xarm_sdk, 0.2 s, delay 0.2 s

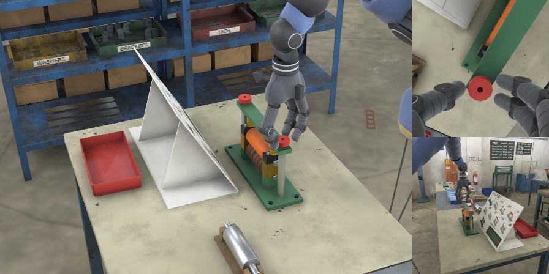R 661 -59 193, 0 0 -100, -96 -30 0, 42, tips 0 -33 176, 15 31 178, -15 32 178. Base. Camera 1438 1013 1034, -39 -75 -54, -87 48 -3
arm.set_servo_cartesian([661.2, -58.6, 193.3, 179.8, -0.2, -72.8])
arm.set_gripper_position(233)
arm.move_thumb(0.0, -32.8, 176.2)
arm.move_index(15.2, 31.5, 178.2)
arm.move_middle(-15.2, 31.5, 178.2)
base.move(0.0, 0.0, 0.0)

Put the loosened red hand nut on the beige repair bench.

arm.set_servo_cartesian([662.3, -60.0, 192.8, 180.0, -0.3, -117.9])
arm.set_gripper_position(234)
arm.move_thumb(0.0, -32.9, 176.1)
arm.move_index(15.2, 31.2, 177.7)
arm.move_middle(-15.2, 31.4, 178.3)
base.move(0.0, 0.1, 0.0)
